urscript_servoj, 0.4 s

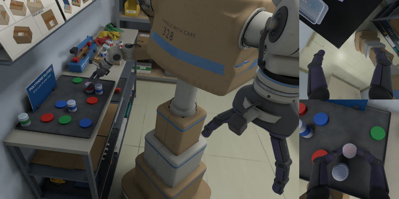R joints -27 -11 38 119 -18 -50 103, 258 -470 59, 55 -33 -77, -52 -86 0, 34, tips 0 -25 146, 0 26 146. L joints -19 147 18 107 -58 45 -130, 348 398 418, 0 0 -100, 0 -100 0, 126, tips 0 75 146, 0 -74 147. Torso joints 660. Base. Camera 638 462 722, -53 -58 -62, -77 63 6
servoj([-0.4673, -0.1939, 0.6694, 2.0773, -0.3158, -0.8672, 1.8054]) # right
rq_move(186) # right
set_thumb([0.000, -0.025, 0.146]) # right
set_index([0.000, 0.026, 0.146]) # right
servoj([-0.3355, 2.5586, 0.3134, 1.8645, -1.0077, 0.7894, -2.2677]) # left
rq_move(0) # left
set_thumb([0.000, 0.075, 0.146]) # left
set_index([0.000, -0.074, 0.147]) # left
set_torso([0.660])
set_base([0.000, 0.000, 0.0000])

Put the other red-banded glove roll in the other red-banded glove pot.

servoj([-0.5238, -0.1749, 0.6719, 2.1265, -0.2112, -0.8997, 1.8891]) # right
rq_move(216) # right
set_thumb([0.000, -0.014, 0.142]) # right
set_index([0.000, 0.011, 0.142]) # right
servoj([-0.3346, 2.5595, 0.3131, 1.8632, -1.0085, 0.7913, -2.2689]) # left
set_base([0.000, 0.000, 0.0004])
